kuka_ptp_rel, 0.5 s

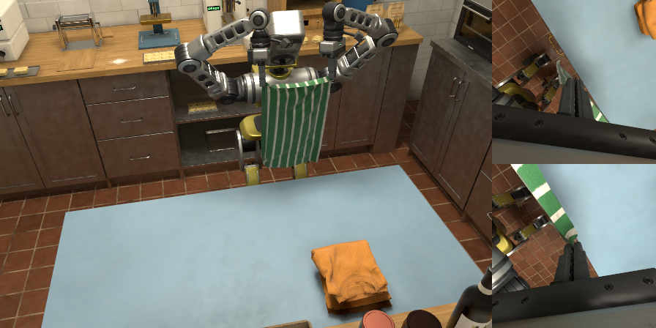R joints 147 33 -87 93 -47 113 -5, 308 -125 1259, 20 0 -98, 95 -26 19, 3. L joints 153 32 -96 93 -44 109 113, 308 123 1259, 20 1 -98, 71 -69 14, 2. Torso joints 348. Base. Camera 1584 -397 1932, -78 12 -62, 18 98 -2

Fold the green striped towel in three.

R: PTP_REL {A1 -2.53, A2 1.88, A3 -0.39, A4 5.24, A5 1.80, A6 -2.18, A7 2.68}
R: GRIP(4.2)
L: PTP_REL {A1 -2.18, A2 2.19, A3 -0.47, A4 5.44, A5 1.84, A6 -2.48, A7 2.47}
L: GRIP(2.6)
